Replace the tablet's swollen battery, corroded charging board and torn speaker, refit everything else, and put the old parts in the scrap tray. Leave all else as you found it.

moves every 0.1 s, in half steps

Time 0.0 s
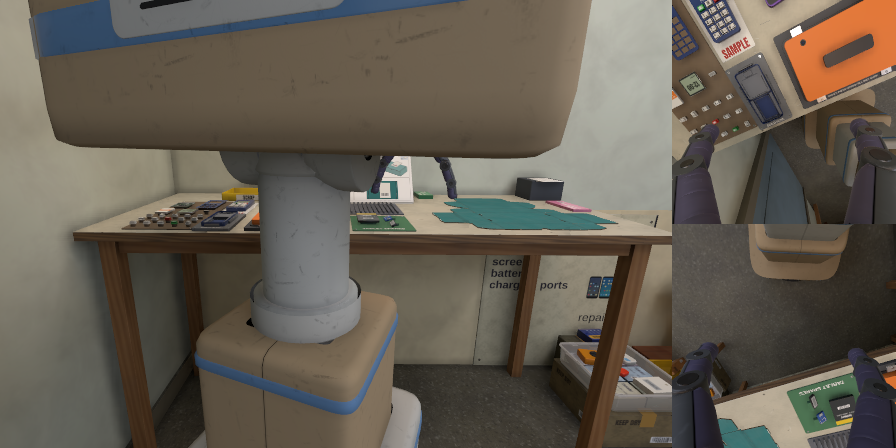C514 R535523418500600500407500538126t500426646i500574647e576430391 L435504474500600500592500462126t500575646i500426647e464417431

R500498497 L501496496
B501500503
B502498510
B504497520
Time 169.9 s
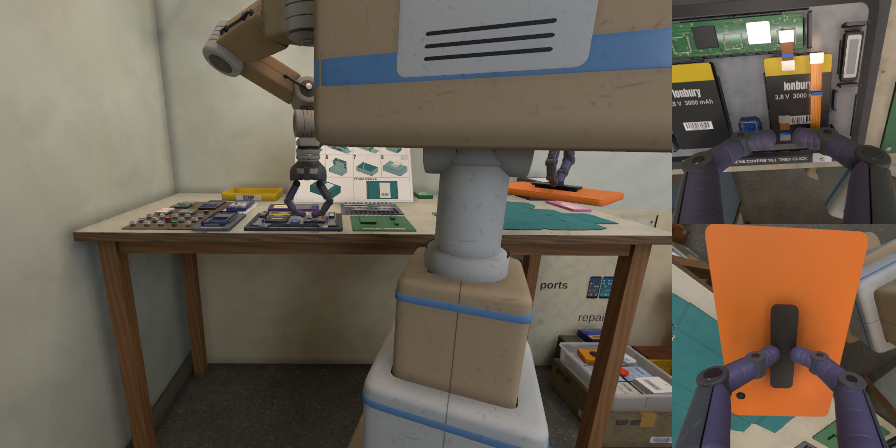C514 R620521443500600500421500439010t500487644i500514645e659424416 L480550470499600500600501498014t500516630i500485631e436450466

L503502497
L500500497
hold
hold
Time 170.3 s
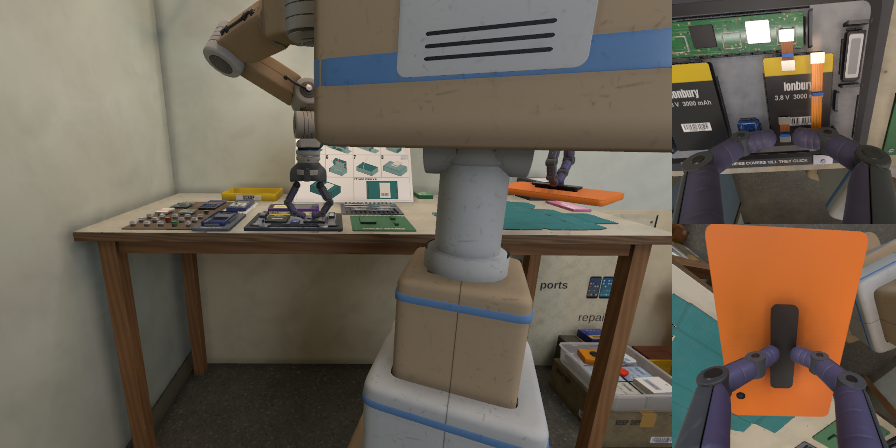C514 R620521443500600500421500439010t500487644i500514645e659424416 L480551470499600500600501498014t500516630i500485631e436450467

hold
Lt500494500i500505500
hold
Lt500495500i500505500
Lt500496500i500505500
Lt500500499i500502499
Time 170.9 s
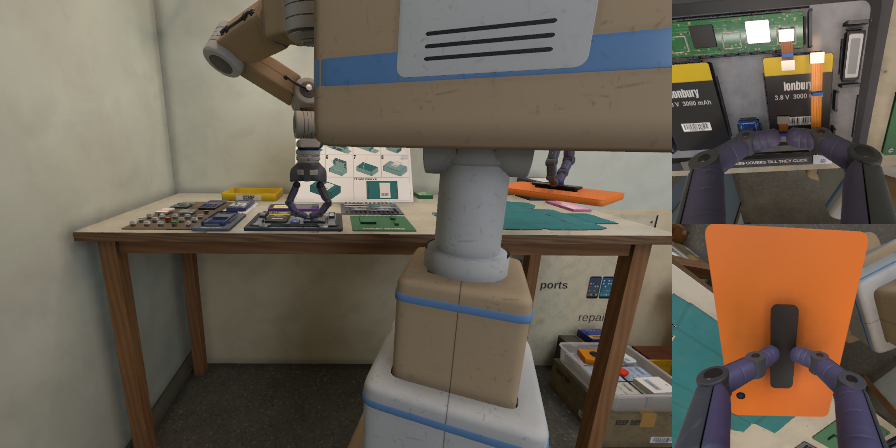C514 R620521443500600500421500439010t500487644i500514645e659424416 L480551470499600500600501498004t500510631i500490631e436450467

Lt500498497i500505496
hold
Lt500496498i500506497
L503496497i500507497
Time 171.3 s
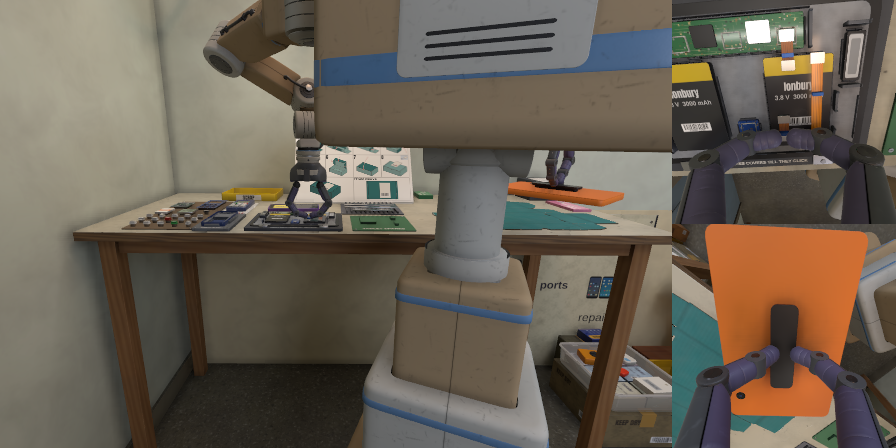C514 R620521443500600500421500439010t500487644i500514645e659424416 L480551470499600500600501498004t500511630i500490630e436450467

L503494497t500495498
L501492499t500495497i500509496
L500492497
L500488497t500494496i500510494
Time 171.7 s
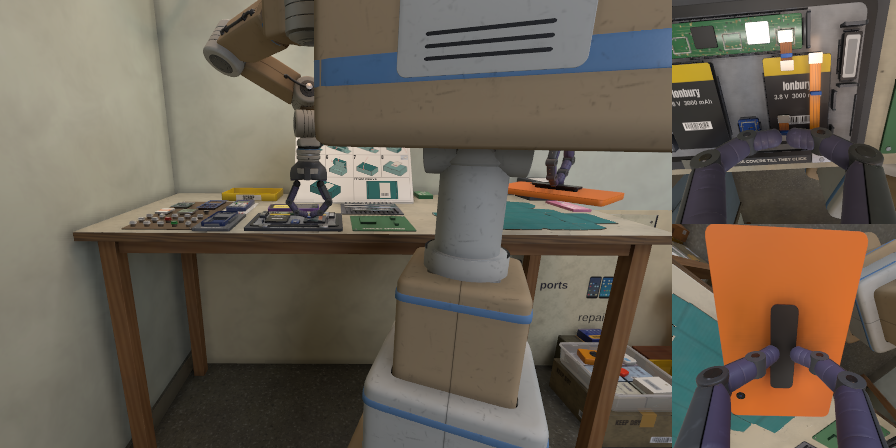C514 R620521443500600500421500439010t500487644i500514645e659424416 L480550470499600500600501498003t500510630i500491631e436450466

L501482499t500493495i500511493
L497478503
L487474510500500500500
L470476524
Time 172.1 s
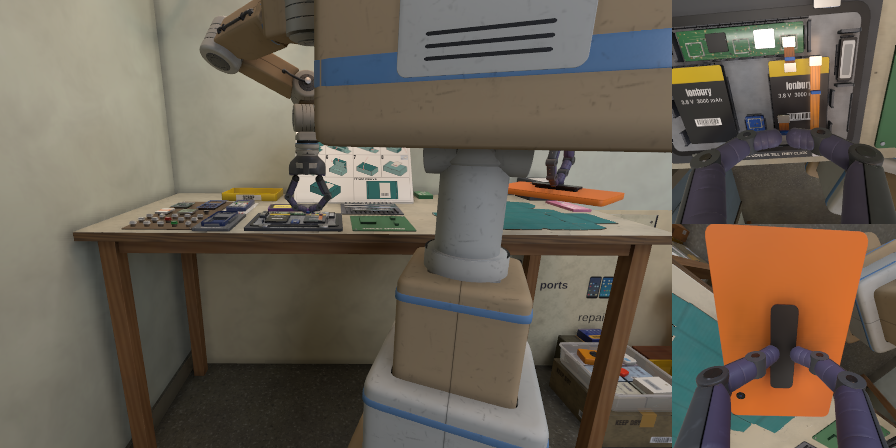C514 R620521443500600500421500439010t500487644i500514645e659424416 L479546471500600500600500498003t500510630i500490631e434449464

L449482542500498500500
L434490553500496500500
L433498557500496500500
L444508546501496501500
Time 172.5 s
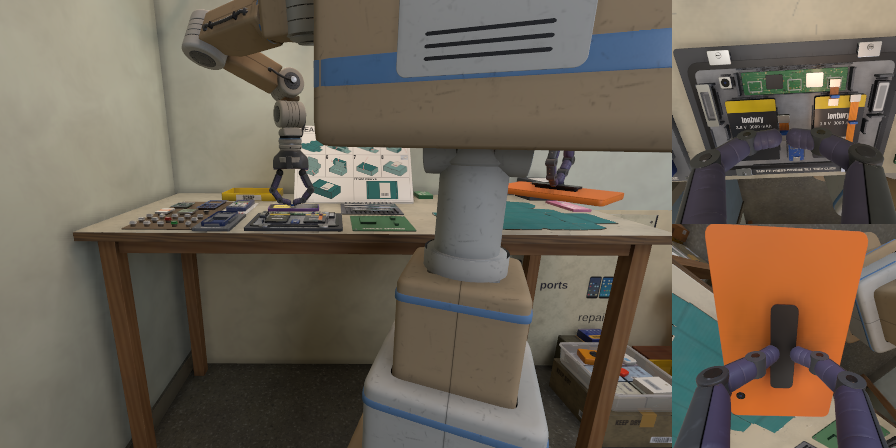C514 R620521443500600500421500439010t500487644i500514645e659424416 L466544482500600499600500500003t500510630i500490631e428448456

L461514532
L480516517
L493516504
L500512497
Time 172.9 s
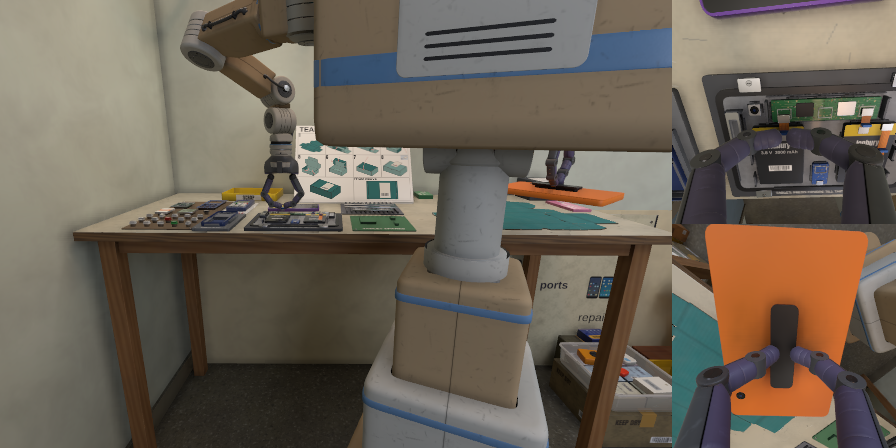C514 R620521443500600500421500439010t500487644i500514645e659424416 L461548487500600500600500501003t500510630i500490631e428449456

hold
hold
hold
L500500497
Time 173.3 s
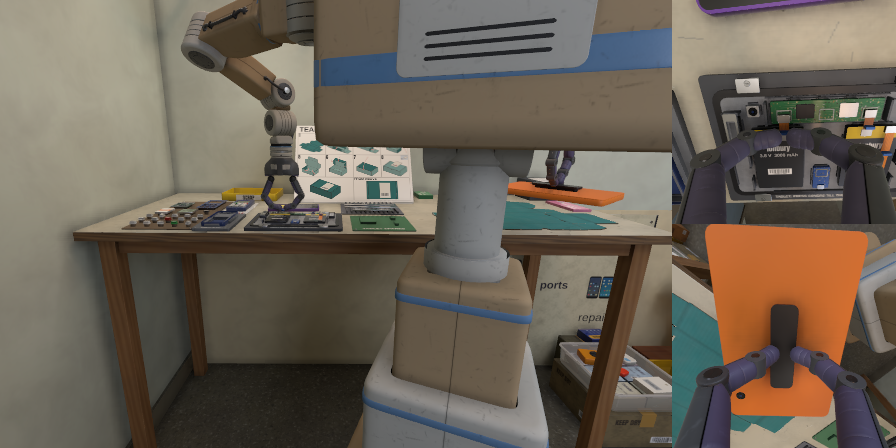C514 R620521443500600500421500439010t500487644i500514645e659424416 L461549487500600500600500501003t500510630i500490631e428449457

L500502497
L501504496t500493496i500512493
L501504496
L500504497
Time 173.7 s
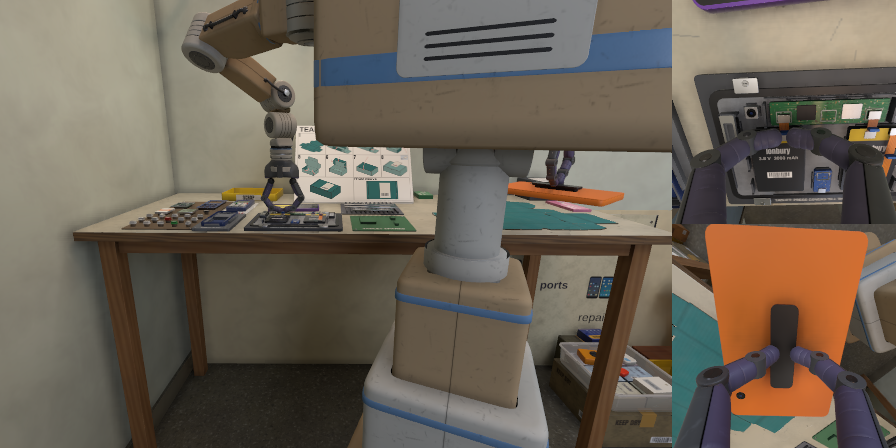C514 R620521443500600500421500439010t500487644i500514645e659424416 L461551487500600500600500501003t500510630i500491631e428450457

L500504497
L500508497
L500510497
hold
hold
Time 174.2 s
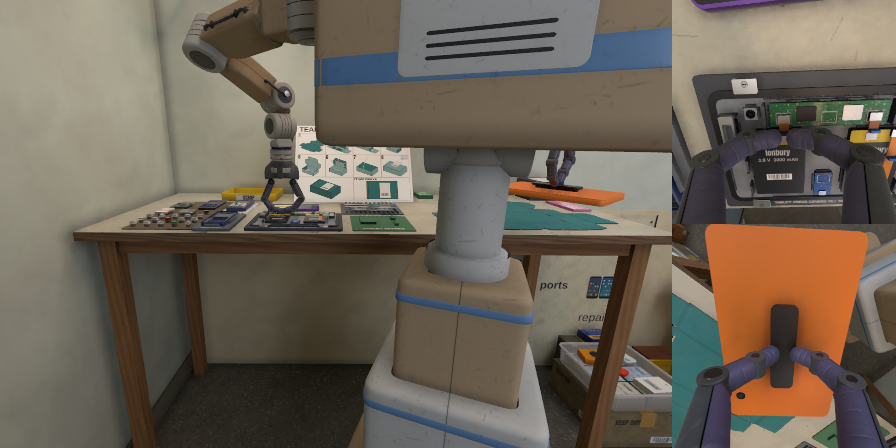C514 R620521443500600500421500439010t500487644i500514645e659424416 L461551487500600500600500501004t500510629i500490630e428450457

L500502497t500495498i500510496
L500498497t500498500i500504499
L500492497t500501500i500499500
L503486497t500503500i500497500
L509476494t500504500i500496500
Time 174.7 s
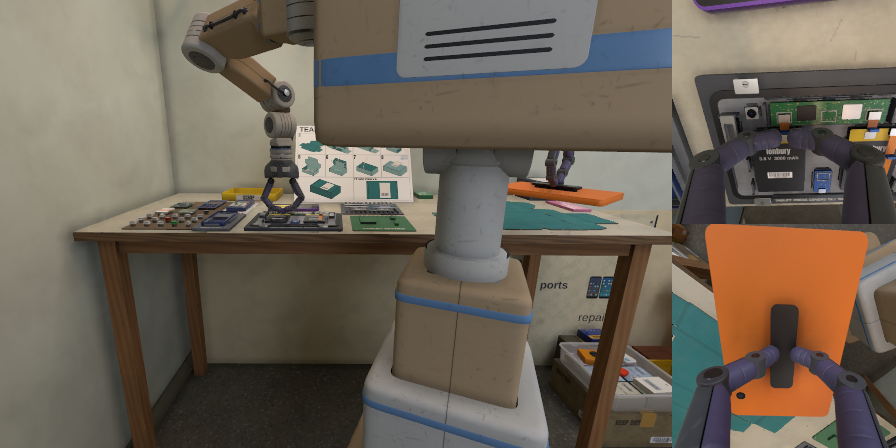C514 R620521443500600500421500439010t500487644i500514645e659424416 L461550487500600500600500501005t500512630i500490630e428450457

L520466492t500503500i500496500
L540466486
L558474482
L571484478
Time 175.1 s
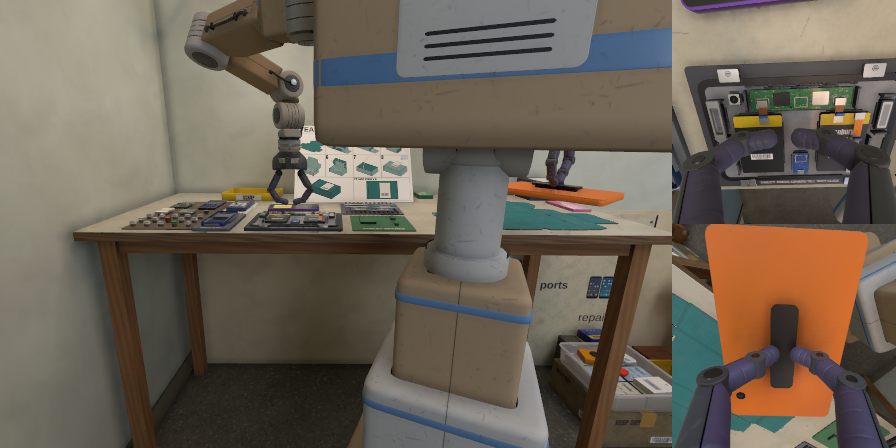C514 R620521443500600500421500439010t500487644i500514645e659424416 L468544485499600501600500501012t500515630i500486630e430448459

L575492477499500499500
L571498478
L564500479
L547502485
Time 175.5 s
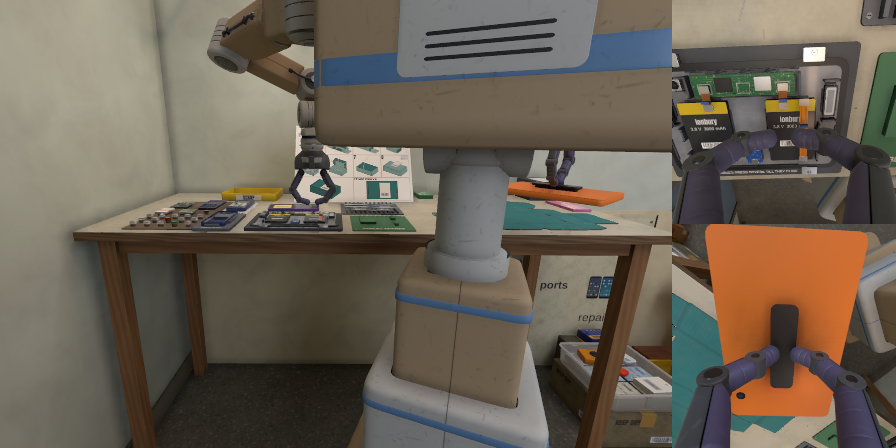C514 R620521443500600500421500439010t500487644i500514645e659424416 L482544481500600500600500501012t500515630i500486630e439448469

L528506489t500501500
L513508493
L504508496
hold
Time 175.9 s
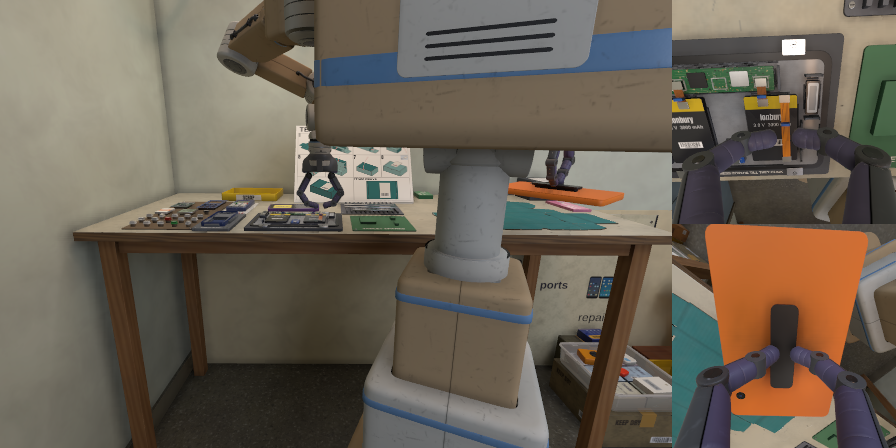C514 R620521443500600500421500439010t500487644i500514645e659424416 L487546479500600500600500501013t500515630i500486630e442450471

hold
hold
L501506499
L504514499
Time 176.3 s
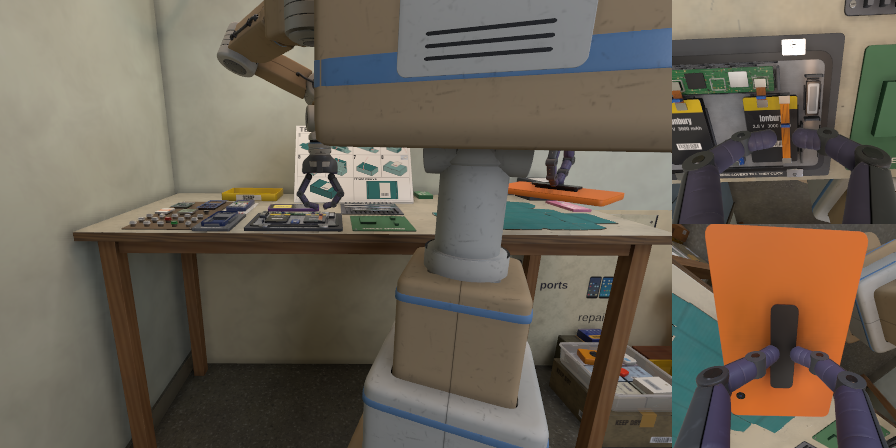C514 R620521443500600500421500439010t500487644i500514645e659424416 L487547479500600500600500501013t500515630i500486630e442450472

L504514499
L501510499
L500506497
L500504497
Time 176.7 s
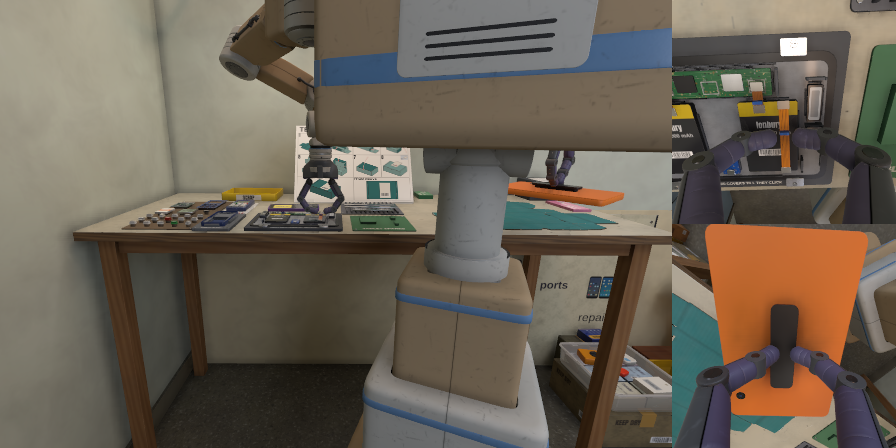C514 R620521443500600500421500439010t500487644i500514645e659424416 L488550479500600500600500501013t500515630i500486630e443451472

hold
hold
hold
Lt500495500i500505500
hold
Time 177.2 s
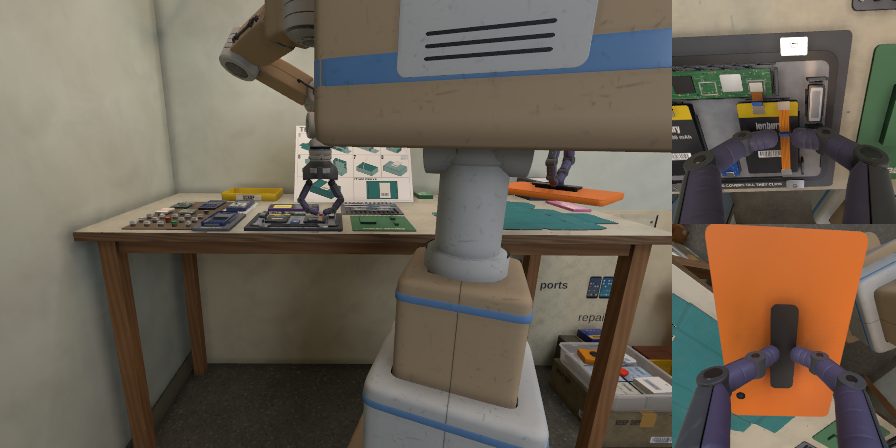C514 R620521443500600500421500439010t500487644i500514645e659424416 L487551479500600500600500501008t500513630i500488630e443452472

Lt500495500
Lt500497500i500505500
Lt500501500i500501500
Lt500499498i500504497
Lt500498498i500505497
Lt500496498i500505497
L503496497i500506497
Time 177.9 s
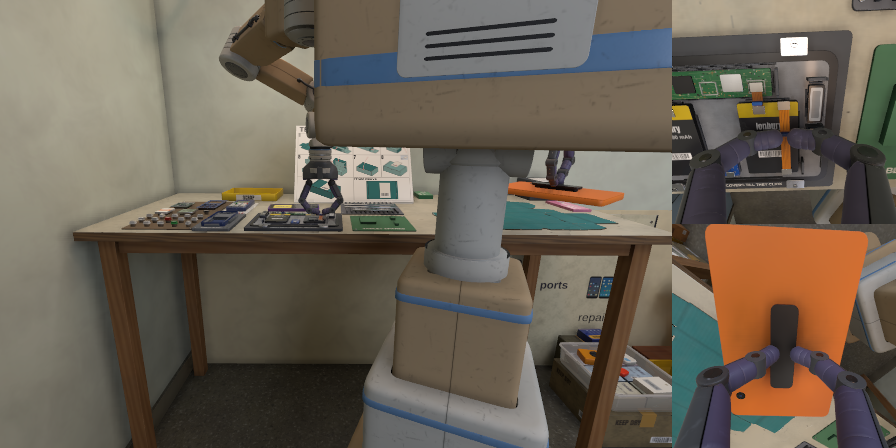C514 R620521443500600500421500439010t500487644i500514645e659424416 L487551479500600500600500501004t500511630i500491630e443452472

Lt500495498i500507497
L501492499t500495497i500508496
L500490497t500494497i500509495
L500486497
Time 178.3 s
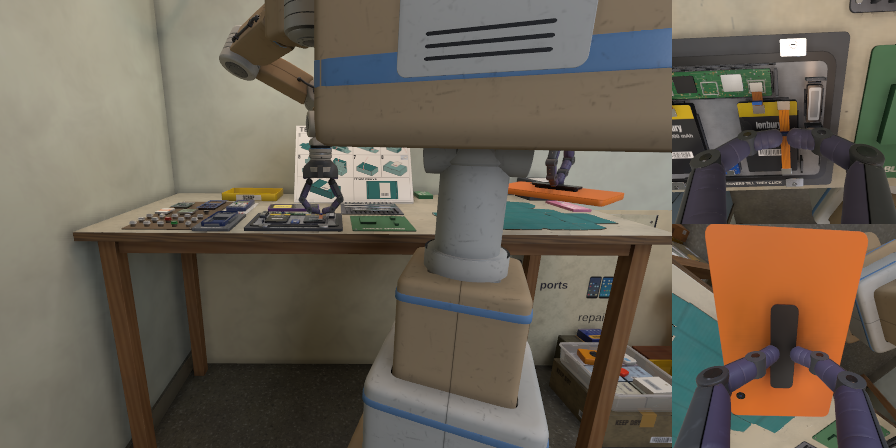C514 R620521443500600500421500439010t500487644i500514645e659424416 L488550479500600500600500501003t500511630i500491631e443451472

L500482497t500493496i500511494
L494480500
L483478503
L460482508
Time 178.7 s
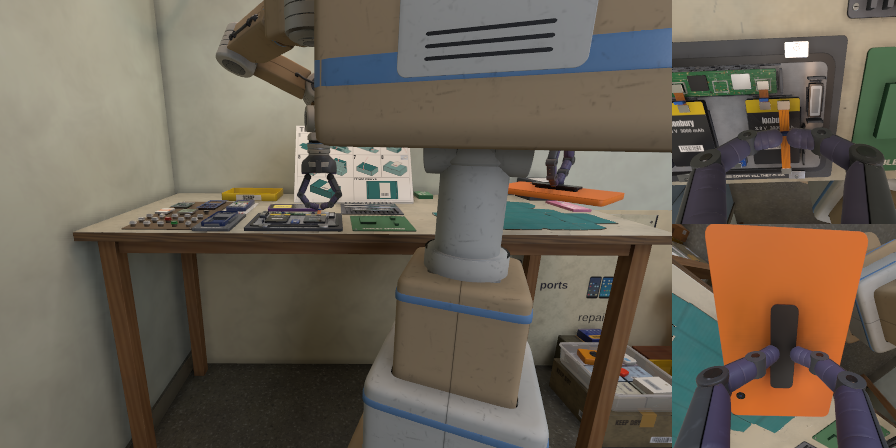C514 R620521443500600500421500439010t500487644i500514645e659424416 L486546480500600500600500501003t500511630i500491631e441450470

L432488513
L428498515
L449508511
L473514507
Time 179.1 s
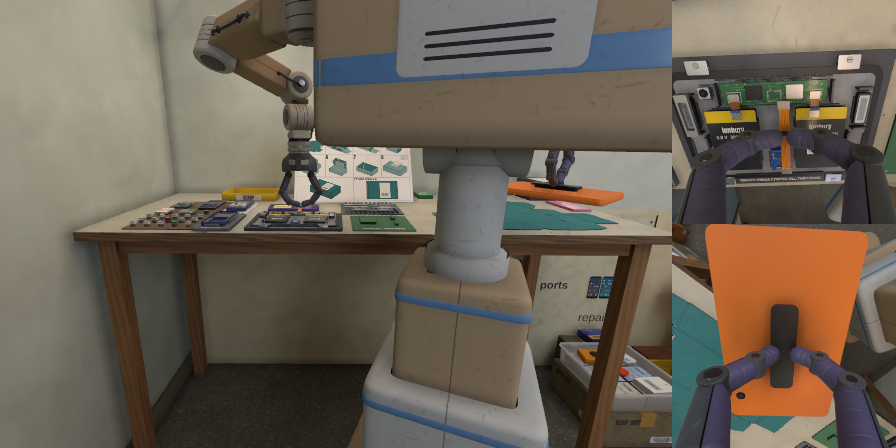C514 R620521443500600500421500439010t500487644i500514645e659424416 L474546483501600500600499501003t500511630i500491631e432449462

L490516501
L500512497
hold
hold
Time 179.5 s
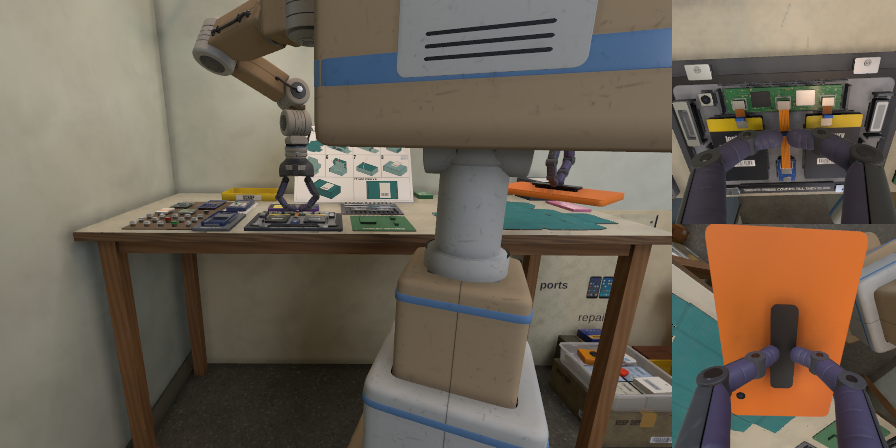C514 R620521443500600500421500439010t500487644i500514645e659424416 L471549484500600500600500501003t500511630i500491631e432450462

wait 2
L501496499
hold
L503496497
L503496497
hold
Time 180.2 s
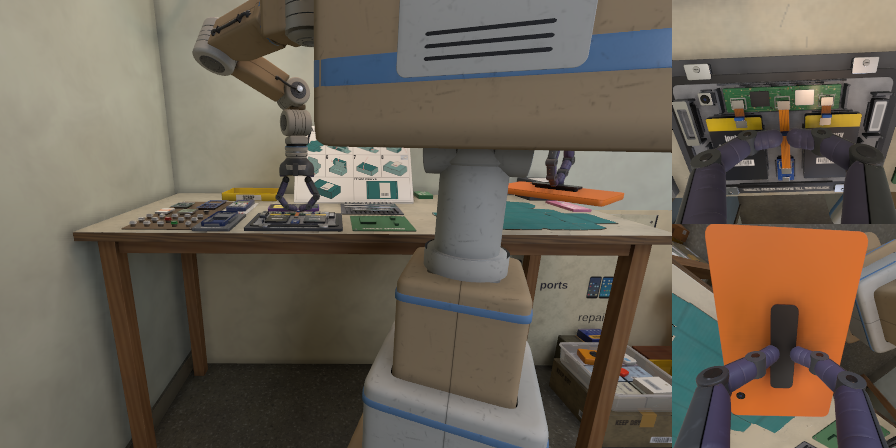C514 R620521443500600500421500439010t500487644i500514645e659424416 L472549484500600500600500501003t500511630i500491631e432450462

hold
L500500497
L499502499
L499504499
L500504497
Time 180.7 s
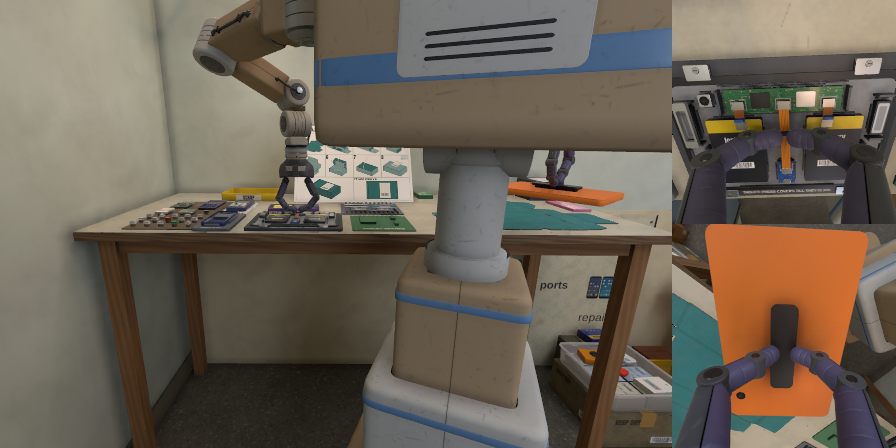C514 R620521443500600500421500439010t500487644i500514645e659424416 L471550484500600500600500501003t500511630i500491631e432451462

L500504497
L500504497
L500506497
L500510497
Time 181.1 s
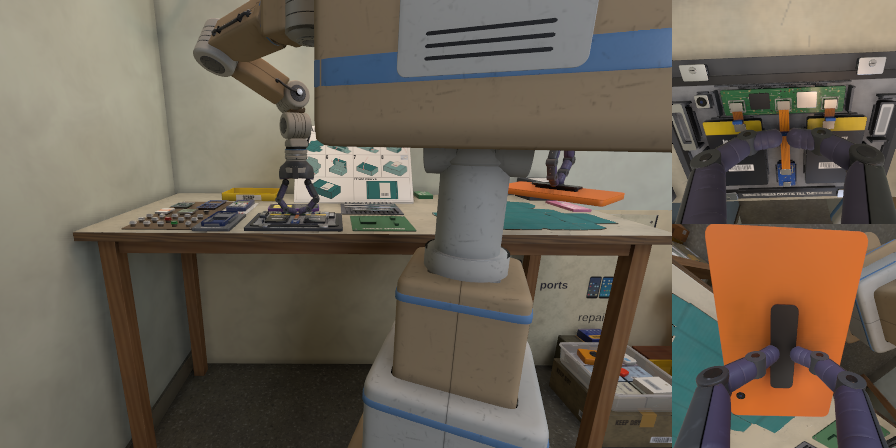C514 R620521443500600500421500439010t500487644i500514645e659424416 L471551484500600500600500501003t500511630i500491630e432451462

hold
hold
L500502497t500495498i500509496
L500498497t500498499i500504499
L501492499t500501500i500499500
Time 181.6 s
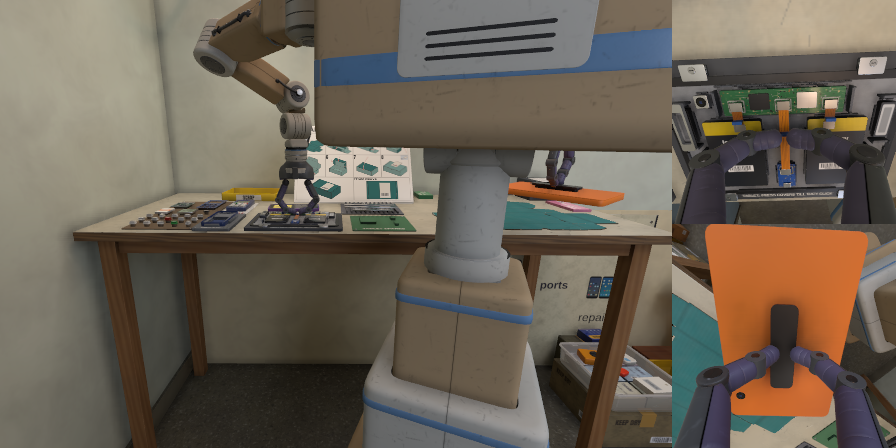C514 R620521443500600500421500439010t500487644i500514645e659424416 L471551484500600500600500501004t500511629i500490630e432451462

L503486500t500503500i500497500
L508474506t500506500i500494500
L518466516t500516500i500483500
L535468536t500518500i500481500e534482537
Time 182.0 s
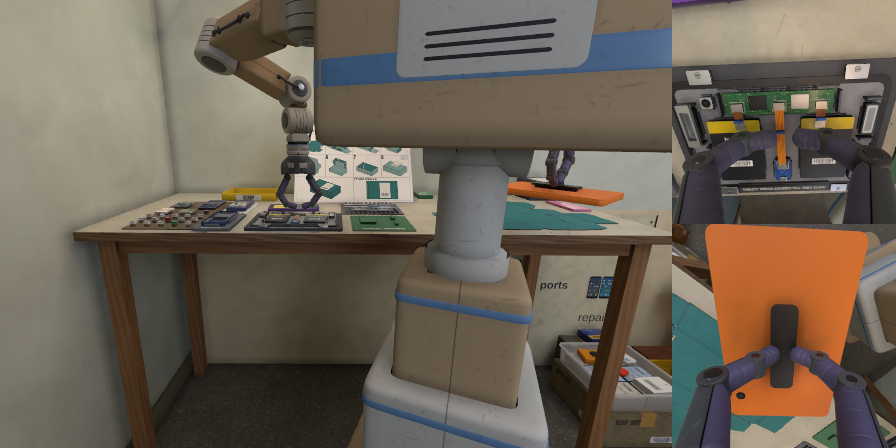C514 R620521443500600500421500439010t500487644i500514645e659424416 L473547486500600500600500501018t500519630i500483630e433450463

L550474554i500485500
L560482567
L562490569
L564494571
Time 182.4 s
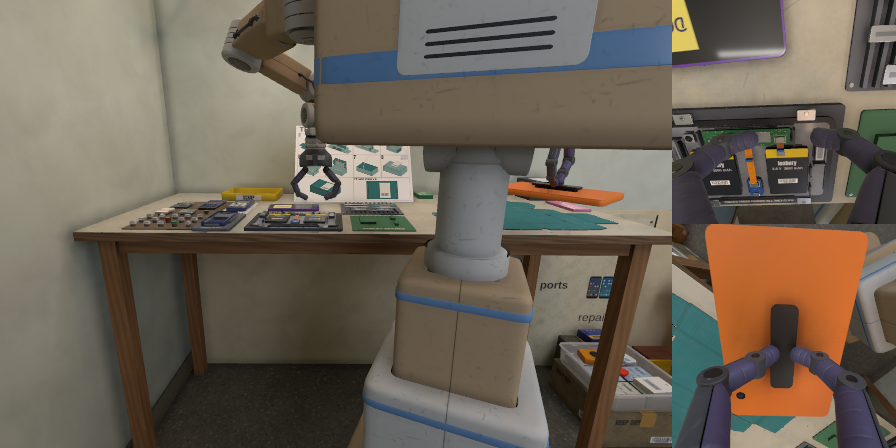C514 R620521443500600500421500439010t500487644i500514645e659424416 L485543500500600499600500501046t500532629i500469630e446447474

L564494569
L564496569
L564496571
L563498570
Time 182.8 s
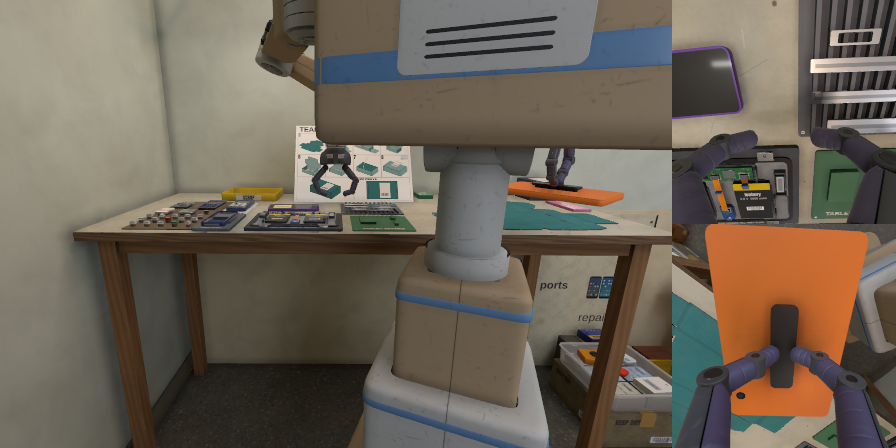C514 R620521443500600500421500439010t500487644i500514645e659424416 L499543515500600499600500501047t500532629i500469630e464448483

L564498571
L562504569
L555510561
L541514544
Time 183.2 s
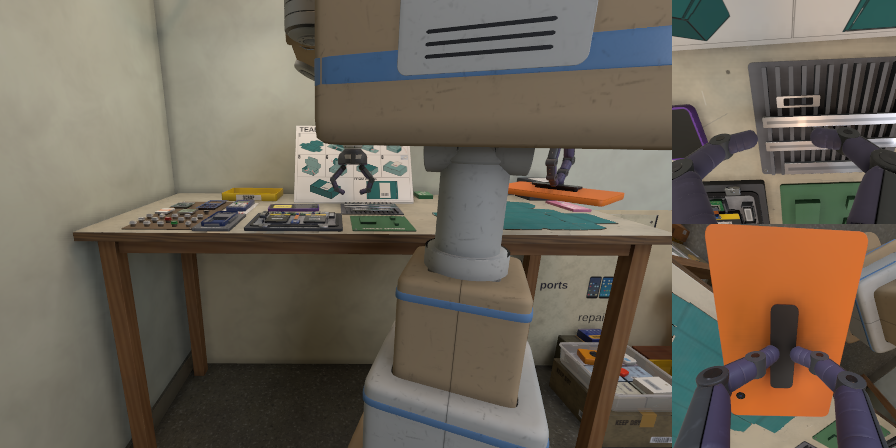C514 R620521443500600500421500439010t500487644i500514645e659424416 L511545529500600499600500501047t500532629i500469630e488452487

L522514526
L508512511
L501510501
hold
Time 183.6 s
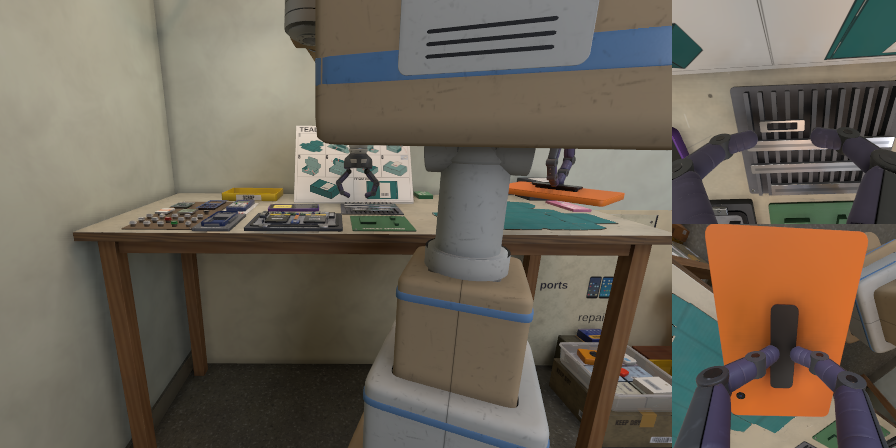C514 R620521443500600500421500439010t500487644i500514645e659424416 L515548534500600499600500501047t500532629i500469630e499457486

hold
hold
hold
hold
L497496491
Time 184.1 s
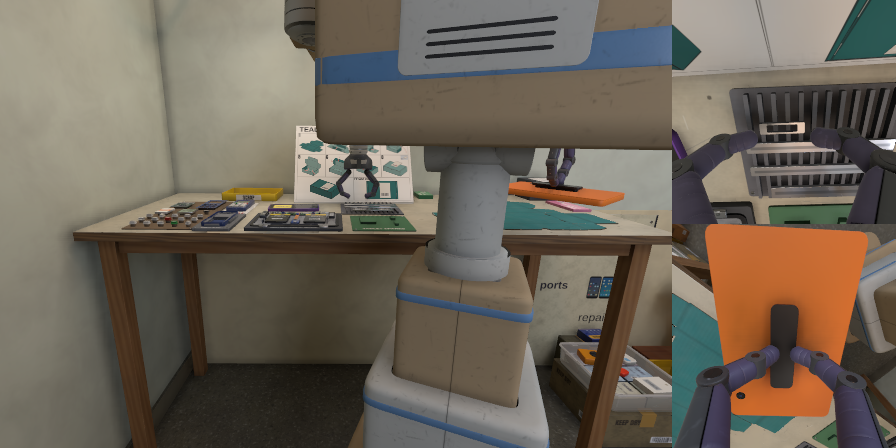C514 R620521443500600500421500439010t500487644i500514645e659424416 L515549535500600500600500501047t500532629i500469630e499457486

L496496490
L496496490
hold
hold
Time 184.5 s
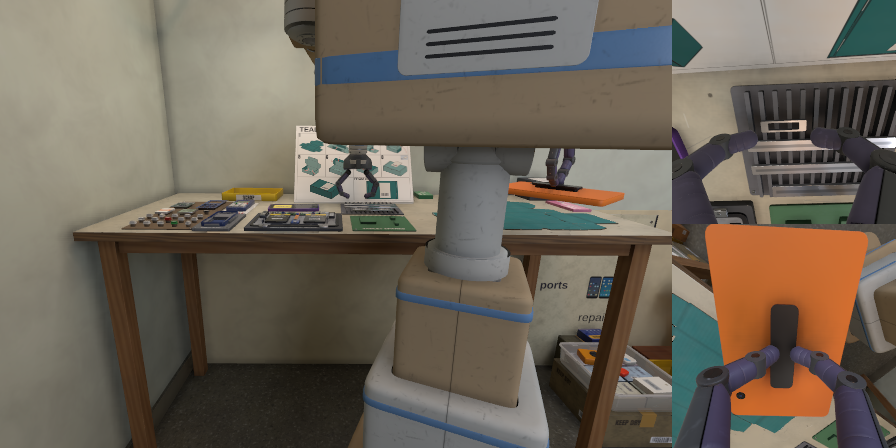C514 R620521443500600500421500439010t500487644i500514645e659424416 L515549534500600500600500501047t500532629i500469630e497456486

hold
L499504493
L497512491
L499514493
L499510493
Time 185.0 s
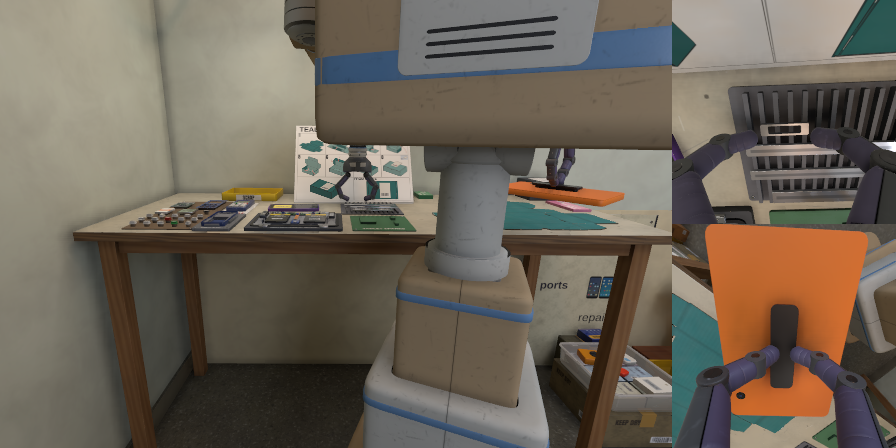C514 R620521443500600500421500439010t500487644i500514645e659424416 L515551534500600500600500501047t500532629i500469630e498458486

L499506493
L497504494
L500500494
hold
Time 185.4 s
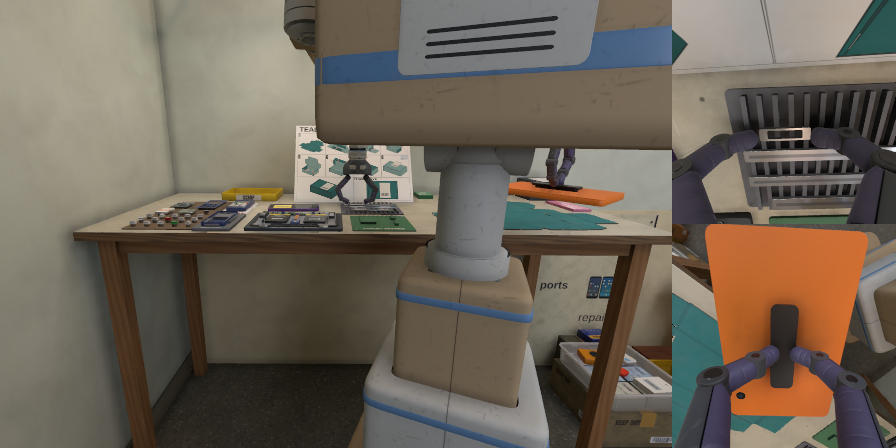C514 R620521443500600500421500439010t500487644i500514645e659424416 L515553534500600500600500501047t500532629i500469630e499460485

hold
hold
Lt500496500i500505500
hold
Lt500493500i500505500
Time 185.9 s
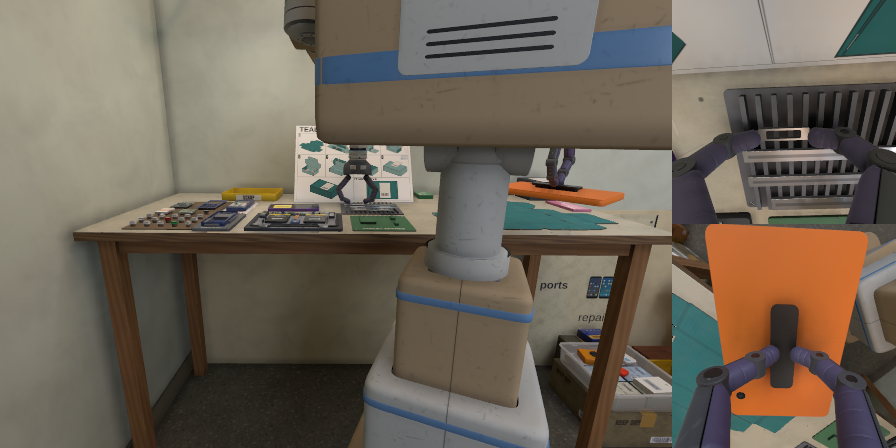C514 R620521443500600500421500439010t500487644i500514645e659424416 L515553534500600500600500501041t500529630i500471630e499460485

Lt500498500i500502500
Lt500496499i500506498
Lt500496498i500507497
Lt500495498i500509497
Lt500494498
Li500510497
L499496493t500493497i500511496
hold
Lt500492497i500513495
hold
Lt500491496i500514494
Lt500490496i500515494
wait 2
L499494493
hold
